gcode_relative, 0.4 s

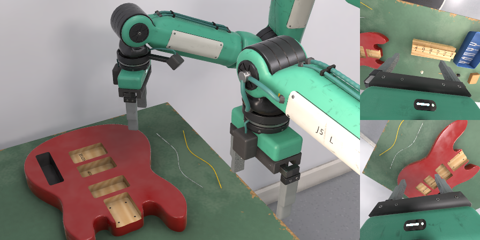R 444 -343 171, 0 0 -100, 60 80 0, 79. L 419 66 265, 0 0 -100, 0 100 0, 110. Base. Camera 811 541 802, -39 -73 -56, -88 47 -1

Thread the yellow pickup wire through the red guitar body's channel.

T1 G91 G1 X-41.0 Y22.9 Z-20.1 A-0.4 B0.1 C-15.7 S68.2
T2 G91 G1 X0.1 Y0.3 Z-0.1
